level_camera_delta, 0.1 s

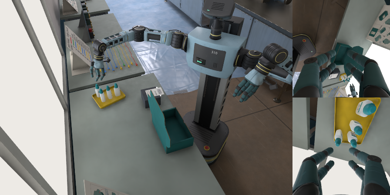R -387 859 1140, -26 95 -18, 65 3 -76, 36, tips 19 -26 131, 19 26 131, -19 26 131, -19 -26 131. L 384 673 698, -45 88 -16, -67 -46 -58, 26, tips 19 21 131, 19 -21 131, -19 -21 131, -19 20 131. Base. Camera 1820, -4 68 73, 100 6 0

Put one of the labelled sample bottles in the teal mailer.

R489512503499567499500t500500500i500500500m500500500r500500500 L500500500500500500501t500500500i500499501m500500500r500500500 B500500500
